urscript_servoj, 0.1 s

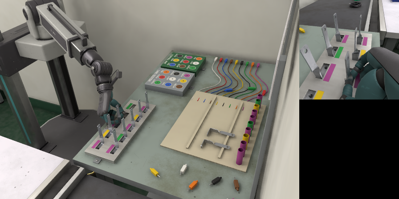R joints 24 75 59 -31 -38 102, 651 -311 813, 60 6 -80, -6 -99 -12, 0, tips 17 34 104, 19 60 104, 7 33 73, -7 28 66, -17 31 58. Torso joints 618. Base. Camera 1188 -1001 1517, -41 71 -57, 89 45 -7
servoj([0.4196, 1.3062, 0.059, -0.5440, -0.6564, 1.7876])
rq_move(255)
set_thumb([0.017, 0.034, 0.104])
set_index([0.019, 0.060, 0.104])
set_middle([0.007, 0.033, 0.073])
set_ring([-0.007, 0.028, 0.066])
set_little([-0.017, 0.031, 0.058])
set_torso([0.618])
set_base([0.000, 0.000, 0.0000])

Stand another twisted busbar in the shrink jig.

rq_move(241)
set_thumb([0.017, 0.030, 0.105])
set_index([0.018, 0.064, 0.104])
set_middle([0.007, 0.035, 0.082])
set_ring([-0.008, 0.030, 0.073])
set_little([-0.017, 0.031, 0.066])
